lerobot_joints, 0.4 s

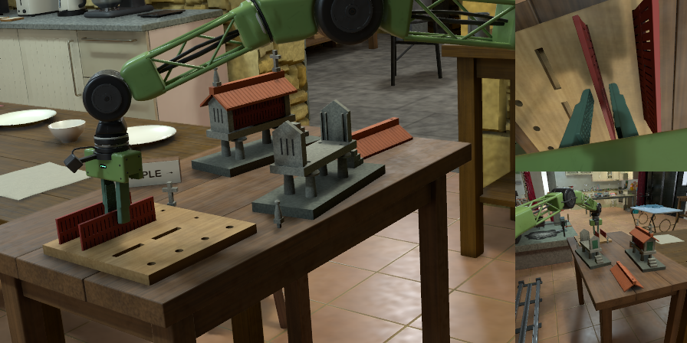R joints -16 74 36 3 67 -43, 1151 323 26, 4 6 -100, 84 -54 0, 25. Torso joints 657. Base. Camera 641 1798 548, 15 -95 -28, -99 -13 -8
{"j1.pos": -15.9, "j2.pos": 74.2, "j3.pos": 35.8, "j4.pos": 3.0, "j5.pos": 67.0, "j6.pos": -42.6, "grip.pos": 24, "t1.pos": 656.8, "forward.pos": 0.0, "left.pos": 0.0, "turn_left.pos": 0.0}

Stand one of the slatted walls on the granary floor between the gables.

{"j1.pos": -15.9, "j2.pos": 74.1, "j3.pos": 35.9, "j4.pos": 3.0, "j5.pos": 66.9, "j6.pos": -42.6, "grip.pos": 0, "t1.pos": 656.8, "forward.pos": 0.1, "left.pos": 0.1, "turn_left.pos": 0.0}
